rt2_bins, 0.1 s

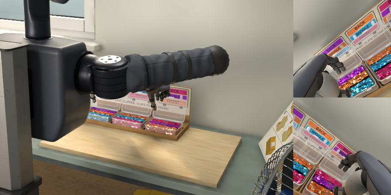R 582 -170 167, 39 1 -92, 92 0 39, 44, tips 15 17 125, 24 76 126, 6 76 125, -10 40 66, -22 39 59. L 590 113 147, 23 -2 -97, -97 2 -23, 44, tips 15 -17 125, 24 -76 126, 6 -76 125, -10 -40 63, -22 -40 57. Base. Camera -897 -731 701, 88 36 -31, 39 -92 4

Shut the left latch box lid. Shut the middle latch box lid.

0 128 128 128 128 128 128 138 128 128 128 128 128 128 128 128 128 128 128 128 128 128 128 127 126 132 128 119 129 136 128 128 128 128 128 128 128 128 128 128 128 129 128 128 128 128 128 128
